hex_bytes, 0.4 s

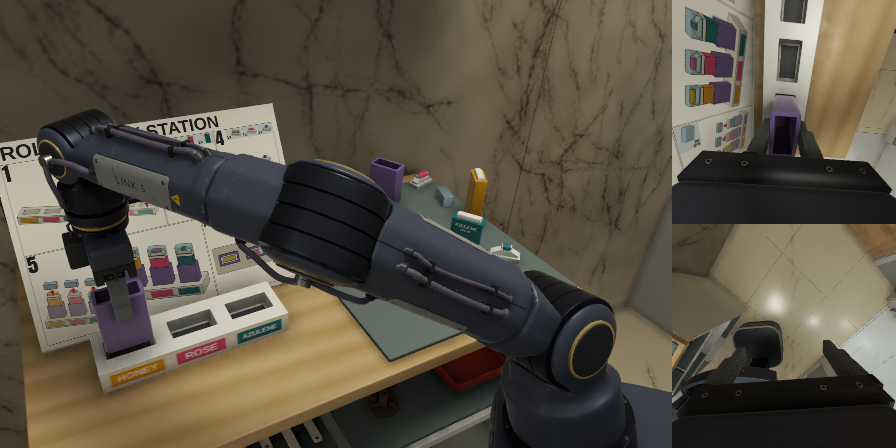R 849 338 690, 0 100 0, 96 0 -29, 110. L -271 485 553, 0 100 0, 48 0 -88, 36. Base. Camera 595, 2 54 84, 100 -3 0

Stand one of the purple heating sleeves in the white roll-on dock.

8008008008008008000007FC807917800800800FD4800800800
